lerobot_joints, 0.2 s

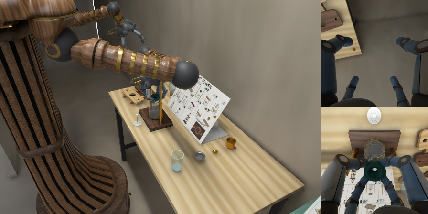R joints 31 78 -109 123 59 -82 52, 525 -19 887, 18 1 -98, 69 71 13, 52, tips 0 -36 178, 35 0 178, 0 36 178, -34 0 177. L joints 92 68 -87 137 48 -96 -11, 556 492 1052, 44 23 -87, -65 74 -14, 150, tips 0 85 179, 85 0 179, 0 -85 179, -85 0 179. Torso joints 370. Base. Camera 91 -1104 1642, 32 75 -58, 92 -39 0
{"right_j1.pos": 30.8, "right_j2.pos": 78.1, "right_j3.pos": -108.6, "right_j4.pos": 123.2, "right_j5.pos": 59.2, "right_j6.pos": -82.3, "right_j7.pos": 52.0, "right_grip.pos": 27, "right_thumb_x.pos": 0.0, "right_thumb_y.pos": -35.5, "right_thumb_z.pos": 177.7, "right_index_x.pos": 35.5, "right_index_y.pos": -0.2, "right_index_z.pos": 177.9, "right_middle_x.pos": 0.3, "right_middle_y.pos": 36.1, "right_middle_z.pos": 177.8, "right_ring_x.pos": -33.5, "right_ring_y.pos": -0.1, "right_ring_z.pos": 177.3, "left_j1.pos": 92.4, "left_j2.pos": 67.6, "left_j3.pos": -86.9, "left_j4.pos": 136.7, "left_j5.pos": 48.1, "left_j6.pos": -95.6, "left_j7.pos": -11.2, "left_grip.pos": 77, "left_thumb_x.pos": 0.0, "left_thumb_y.pos": 84.8, "left_thumb_z.pos": 179.2, "left_index_x.pos": 84.6, "left_index_y.pos": 0.0, "left_index_z.pos": 179.1, "left_middle_x.pos": 0.0, "left_middle_y.pos": -84.7, "left_middle_z.pos": 179.1, "left_ring_x.pos": -84.7, "left_ring_y.pos": 0.0, "left_ring_z.pos": 179.1, "t1.pos": 369.8, "forward.pos": 0.0, "left.pos": 0.0, "turn_left.pos": 0.0}

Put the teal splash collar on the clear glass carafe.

{"right_j1.pos": 30.5, "right_j2.pos": 78.0, "right_j3.pos": -110.0, "right_j4.pos": 123.0, "right_j5.pos": 57.6, "right_j6.pos": -81.5, "right_j7.pos": 53.0, "right_grip.pos": 19, "right_thumb_x.pos": 0.0, "right_thumb_y.pos": -22.7, "right_thumb_z.pos": 171.9, "right_index_x.pos": 16.0, "right_index_y.pos": 0.0, "right_index_z.pos": 169.2, "right_middle_x.pos": 1.7, "right_middle_y.pos": 16.1, "right_middle_z.pos": 168.8, "right_ring_x.pos": -17.5, "right_ring_y.pos": -0.6, "right_ring_z.pos": 170.3, "left_j1.pos": 92.4, "left_j2.pos": 67.6, "left_j3.pos": -86.9, "left_j4.pos": 136.7, "left_j5.pos": 48.0, "left_j6.pos": -95.6, "left_j7.pos": -11.2, "left_grip.pos": 77, "left_thumb_x.pos": 0.0, "left_thumb_y.pos": 84.8, "left_thumb_z.pos": 179.2, "left_index_x.pos": 85.0, "left_index_y.pos": 0.0, "left_index_z.pos": 179.1, "left_middle_x.pos": 0.0, "left_middle_y.pos": -85.1, "left_middle_z.pos": 179.1, "left_ring_x.pos": -85.1, "left_ring_y.pos": 0.0, "left_ring_z.pos": 179.1, "t1.pos": 370.1, "forward.pos": 0.0, "left.pos": 0.0, "turn_left.pos": 0.0}
